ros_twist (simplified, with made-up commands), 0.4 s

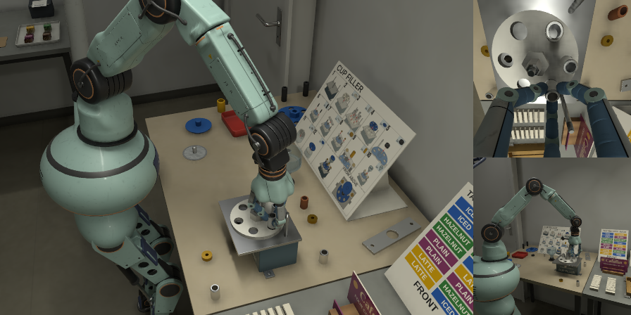R 314 -419 943, 6 6 -100, 89 -46 3, 16, tips 0 -16 146, 14 8 146, -14 8 146. Base. Camera 25 -1126 1727, 22 75 -62, 96 -29 -2

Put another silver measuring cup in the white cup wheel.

twist: {linear: {x: 0.000, y: -0.001, z: -0.028}, angular: {x: 0.00, y: 0.00, z: 0.00}}
gripper: {position: 0.001}
thumb: {thumb_x: 0.000, thumb_y: 0.000, thumb_z: 0.000}
index: {index_x: 0.000, index_y: 0.000, index_z: 0.000}
middle: {middle_x: 0.000, middle_y: 0.000, middle_z: 0.000}
cmd_vel: {linear: {x: 0.000, y: 0.000}, angular: {z: 0.000}}
